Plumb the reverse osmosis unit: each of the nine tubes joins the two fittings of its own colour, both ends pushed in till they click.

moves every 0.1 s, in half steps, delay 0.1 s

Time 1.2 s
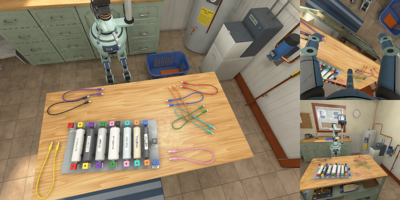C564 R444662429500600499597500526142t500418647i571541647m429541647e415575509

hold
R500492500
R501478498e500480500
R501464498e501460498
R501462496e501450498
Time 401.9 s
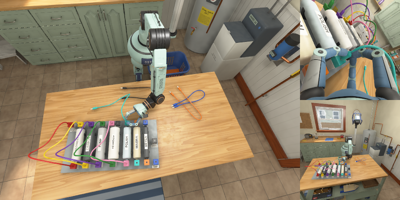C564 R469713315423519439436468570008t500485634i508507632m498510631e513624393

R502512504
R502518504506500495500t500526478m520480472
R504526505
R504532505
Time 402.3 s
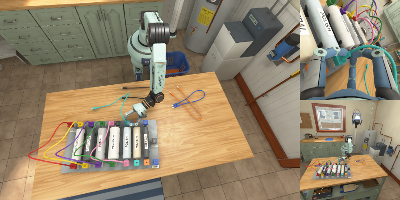C564 R469713314425529441434469569008t500485635i508507632m499510632e512620395

R502538504t500527477i473482471m519479471
R501542506
R501548506
R500546503
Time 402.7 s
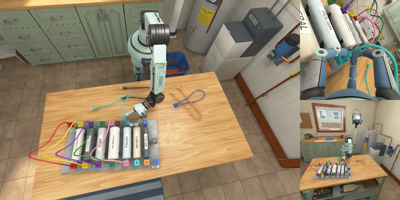C564 R470715315425528440434470569009t500486635i510509632m500511632e512622394

R498546503
hold
R498536503
R498528503
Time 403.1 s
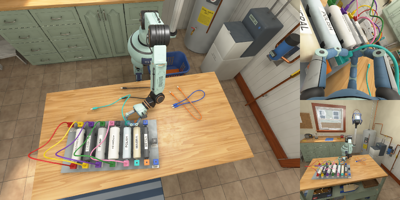C564 R470715315425528440434471569010t500487635i511510632m501512632e512622394

R498518503
R498510503
R498510503
R498510503
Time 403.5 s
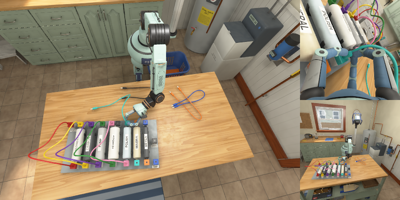C564 R470714315425530440434470568009t500486636i509509633m500511632e512620395

Ri472481470m519478470
hold
Rm520479470
R499508502t500520483i479485479m515482478
R499504502t500507492i493493493m501491492
R499500502t500497496i505500499m488498499
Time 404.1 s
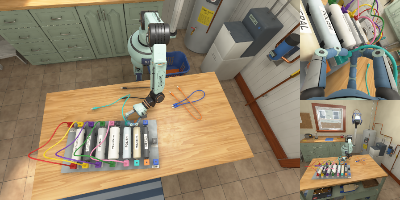C564 R470714315425530441434470568009t500486636i509508633m500511632e512620395

R500496503t500496497i507501500m485500500
R507496508i509502502m484501502
R516496512i510501503m490500502
R534492525i508500502m497499501
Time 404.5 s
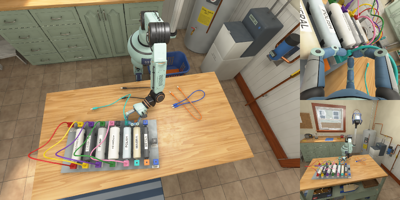C564 R471714316425531441434469568021t500482632i515509632m483510632e513618396

R552484541i506500501m501499500
R560468557i501500500
R554456562i497500500
R516450559512490497500
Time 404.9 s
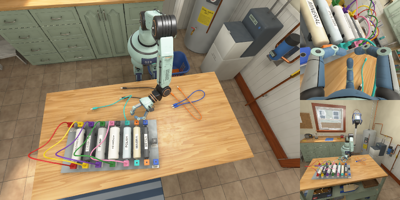C564 R481708326426531441433469568023t500481632i519509633m484509632e518613399

R475450551525476496500
R450448550534466495500
R444450548536464495500
R442446549537462497500
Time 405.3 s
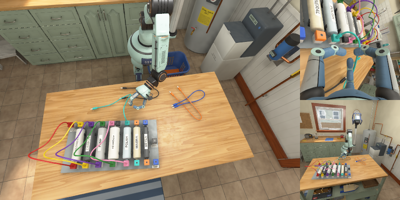C564 R476698336439544435421460547021t500481632i516509633m484509632e512594413

R438446551536458502500
R430448550535458506500
R426456547536462509500
R421472536538464513500
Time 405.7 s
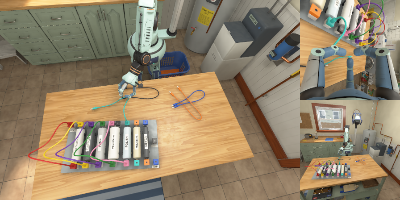C564 R460686348459562433415448505021t500481632i516509633m484509632e498576438

R419492522539464514500
R424514506540464513500
R432530494540464510500
R444542486537462507500
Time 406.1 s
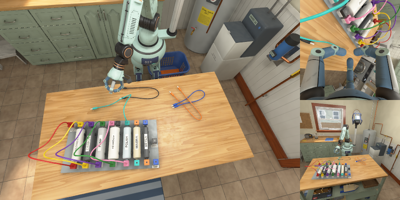C564 R445688350469577444424444466021t500481632i516509633m484509632e490576439

R450548480534458505500
R457548478531456505500
R462546474529454504500
R465548474529454504500
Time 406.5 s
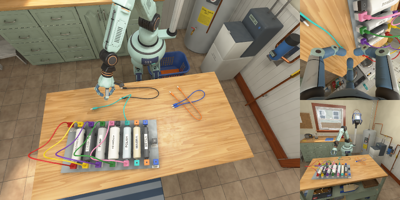C564 R436697346480587454441452435021t500481632i516509633m484509632e483582431

R466548475528454506500
R466546475528454506500
R466544475528456506500
R466546475528456509500
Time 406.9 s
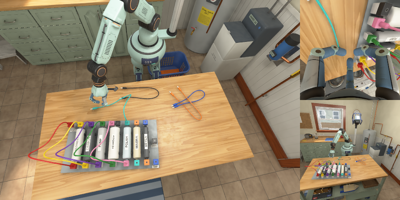C564 R429707341490595469469468410021t500481632i516509633m484509632e473593420

R469546475530456510500
R471544476529458511500
R471544476529460511500
R477534481523470509500
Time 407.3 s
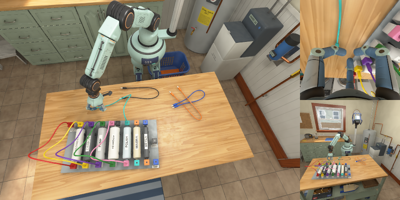C564 R422717336489599488503488401021t500481632i516509633m484509632e467608409

R485522486514480508500
R492512494508488506500
R497506498505494504500
R498504499502498501500
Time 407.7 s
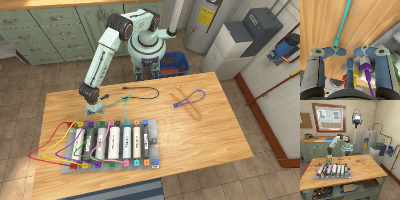C564 R419722334486599497517499401021t500481632i516509633m484509632e465618403

hold
hold
hold
R479512525502500494500t500497500i502502499m497501500
R461526546501498488500
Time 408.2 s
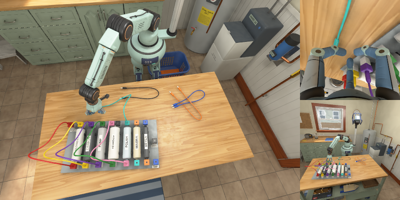C564 R419722334486599497518500402021t500481632i516509633m484509632e464620403

R462538541500498490500i502501500
R478542526501500496500
R492532511
R498514503
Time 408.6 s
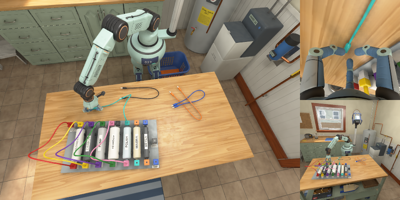C564 R412730342491600498518500402026t500479632i518511633m481510632e459622405

hold
hold
hold
hold
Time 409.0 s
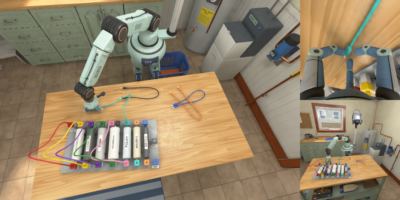C564 R412731342491600498518500402026t500479632i518510633m481510632e459623405

R500502500499494502500
R500506503500486507500
R500508503498486509500
R502508501499492504500
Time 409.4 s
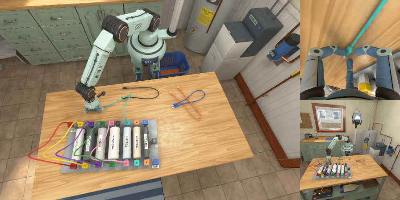C564 R412733342488599497525500403026t500479632i518510633m481510632e460622405

R500508500
R500512500
R500510500
R500508500
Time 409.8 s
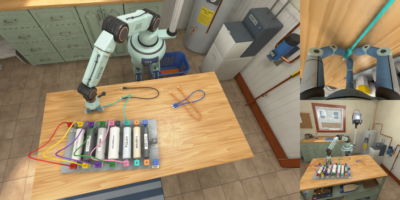C564 R412734342487599497527500404026t500479632i518510633m481510632e459622404

R500508500
R500508500
R500506500
R499500502
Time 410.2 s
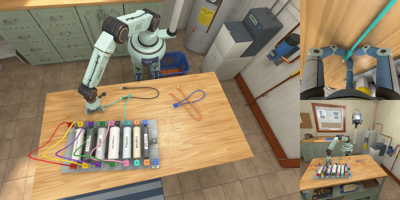C564 R412736342487599497527500404026t500479632i518510632m481510632e459623404

Ri501501501
hold
R500500500
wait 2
Rt500501500i500500501m501500500
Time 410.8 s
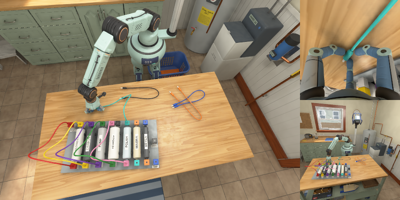C564 R412735343487599497526500404026t500478632i518511632m481510632e459623404

Rt500505500i496498500m504498500
hold
R498502499t500504500i496497500m504498500
Rt500499500i496497500m500501500
Rt500502498i496498497m504498497
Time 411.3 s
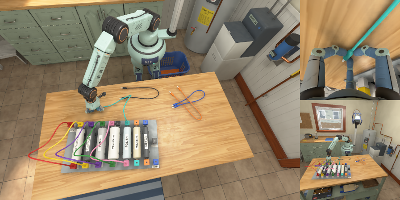C564 R412735342487599497526500404019t500483633i515509633m484509633e459623404

Rt500507495i491494493m510494493
Rt500512493i487492489m514491489
Rt500509495i490493492m510493493
Ri492493494m507494495
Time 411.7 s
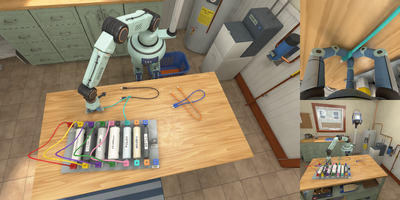C564 R411736342487599497526500404012t500483631i510508630m490508630e459624404

Rt500509496i493493495
Rt500510495m505493495
R500502500i492492494m506493495
hold
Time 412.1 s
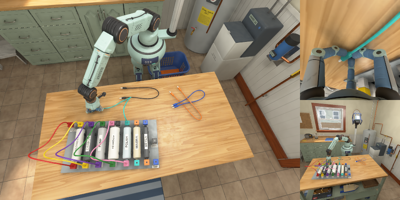C564 R411736342487599497526500404010t500484632i509508630m493508629e459624404

hold
R500502500
hold
hold
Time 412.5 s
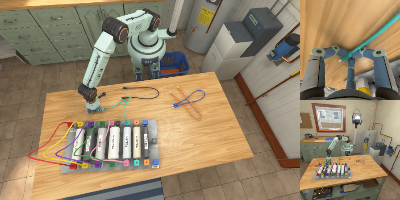C564 R412736342487599497526500404010t500484632i509508630m493508630e459624404

Rt500512493i490491492m508491493
R500498500t500513492i488490490m510490491
R500492500t500515491i487489488m511489489
R500484500t500513493i489491491m509491492
R502476501t500511494i491492493m505492494
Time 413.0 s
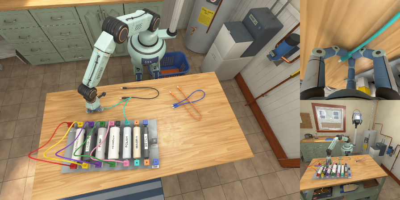C564 R412735342487599497526500404009t500484632i508508630m495509630e459623404

R502470501m505491494
R500464500
R500474500t500512494
R500488500
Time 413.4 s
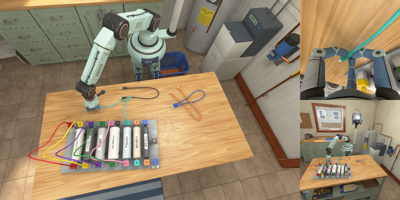C564 R412728343487599496526500404009t500484633i508508631m495509630e460619406

hold
hold
hold
hold
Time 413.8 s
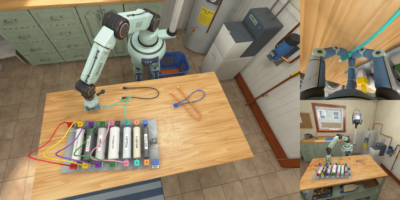C564 R412727343487599497526500404009t500484633i508508631m495509630e460618406

hold
hold
hold
hold
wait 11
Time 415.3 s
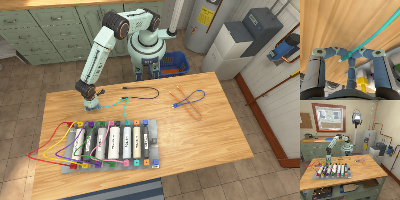C564 R412727343487599497526500404009t500484634i508508631m495509630e460618406

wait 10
R498472499496514492500
R500444500490532483500
R506418499485544476500t500513492i490491492m507490493
R516406495483552473500
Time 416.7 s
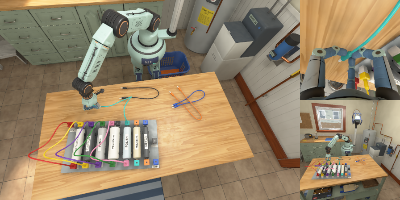C564 R412722342493600494515496401009t500484634i508508631m495509630e460616408

R538408489483554470500t500514491i488490490m509489491
R557418483484556468500t500516490i486489488m510488489
R568426478483556470500t500516489i486489487m511488488
R572430476483554470500
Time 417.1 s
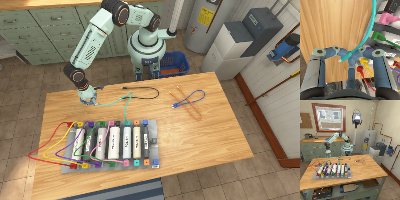C564 R420702340509598481473484405009t500484634i508508631m495509631e462605415

R574430478483554470500t500516489i486489487
R575430479484556468500
R579434477482556467500
R583442475481554469500
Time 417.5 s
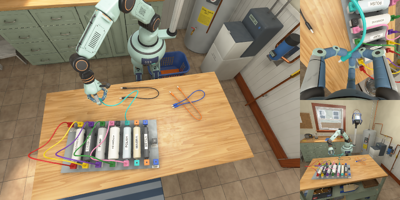C564 R438685334520590460429485431008t500484633i508508631m496509630e472590424

R589456471483554470500t500515490i487490489m509488490
R595472469483554470500t500513492i490491492m506490493
R598490468483554470500
R597500463481556471500i489491491m507490492
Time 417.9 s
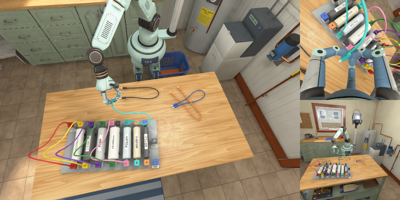C564 R458676327519578441406498467008t500484634i508508631m495509631e484582430

R586504447483550480500t500515490i488490489m509489490
R577502433483544493500i487489488m509488489
R556498417486532512500t500516489i485489487m511487488
R540496405490522530500
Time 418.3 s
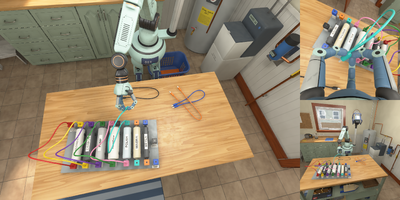C564 R474677317506570428400507499008t500484633i508508631m495509631e492581429

R533496395490520537500
R532496392487520538500
R537502396483522537500
R546510397475522537500
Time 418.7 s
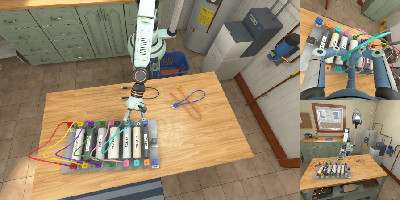C564 R482677297478562425402485515008t500484633i508508631m496509631e500590417

R555522402467520535500
R561530408461518533500
R557538416449516529500
R548546421442512524500
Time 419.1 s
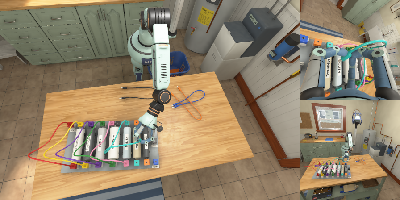C564 R494681275451532419414468539008t500484633i508508631m495509631e515618396

R525552436459504515500
R500558450
R476556462
R465558469
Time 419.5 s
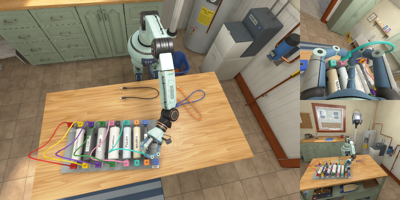C564 R498692263446509416418471549008t500484633i508508631m495509631e518643388

R460558473
R462556477499498502500t500515491i487489489m509488490
R469542485t500513492i489491491m507489492
R483526490i490491491m506490492
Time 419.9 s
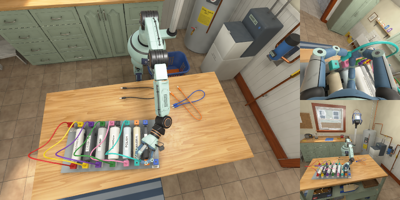C564 R491702258446508416418471549008t500484633i508508632m495509631e514655386

R490514493t500513492
R494508495
hold
hold
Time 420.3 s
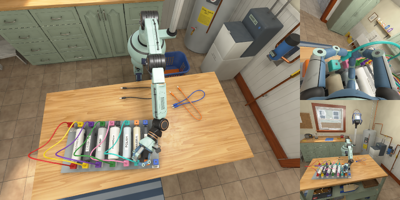C564 R488706256447508416418471549008t500484634i508508632m495509631e512661386

hold
hold
hold
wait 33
R500504503500500503500
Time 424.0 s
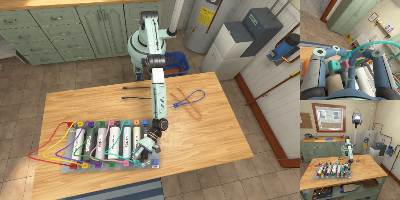C564 R488706256447508416418471549008t500484634i508508632m495509631e512661386

R501506506
R499510504
R499510502
R500512500
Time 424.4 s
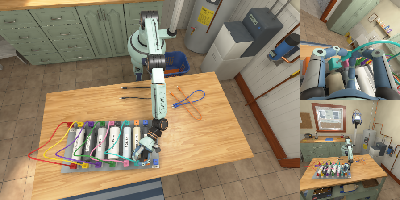C564 R488708257447508416418470549008t500484634i508508632m495509631e512661386

R500508500
R497508500
R494508498
R495508496
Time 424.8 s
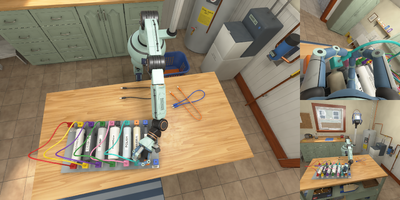C564 R487710257447508416418470549008t500484634i508508632m495509631e512664386

R498508499
R500508500
R502510501
R502512501t500514491i488490490m508489491
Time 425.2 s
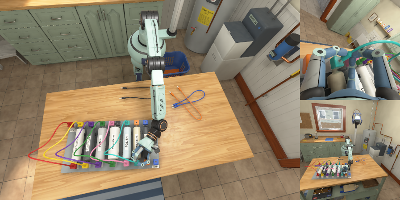C564 R487711256447507416418470549008t500484634i508508632m495509631e512666386

R500514500t500516490i487489488m510488489
R500514500t500517489i485488486m511487487
hold
hold
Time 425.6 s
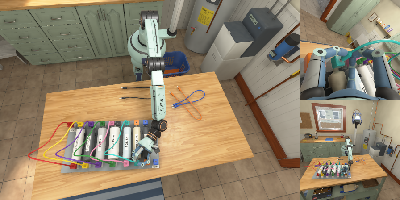C564 R487713256447507416418470549008t500485634i508508632m496509631e512668386

hold
hold
R500504500508500496500t500519487i482486483m514485484
R500502500516500489500t500524481i477483474m519482476
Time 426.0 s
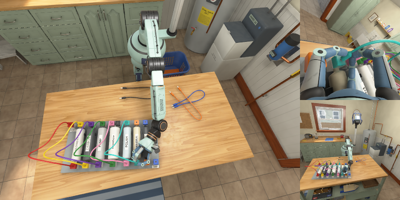C564 R487713256447508416418470549008t500485634i508508632m496509631e512668386

R500502500520500487500t500524480i476483472m520481474
R502504501520500487500t500525480
R502512501513498492500i476483472m519481473
R502518501
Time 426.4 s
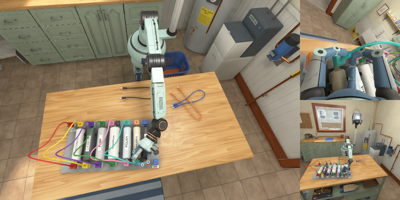C564 R487713256448523418416471545007t500485634i508507632m498510631e512661386

R502524504
R502532504
R503538502
R502542504
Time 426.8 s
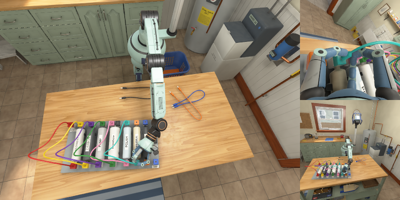C564 R487713256449523417415472545008t500486634i509508632m499511631e511661385

R500548503
R500552503t500525479i473482471m518479472
R499546502
R499544502
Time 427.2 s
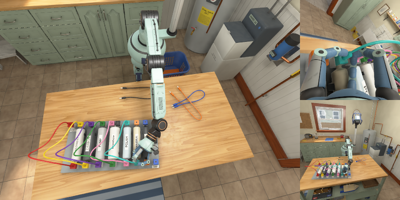C564 R488715256449522417415472545009t500486634i510509632m500511631e512664386

R499536502
R499528502
R499518502
R500510500
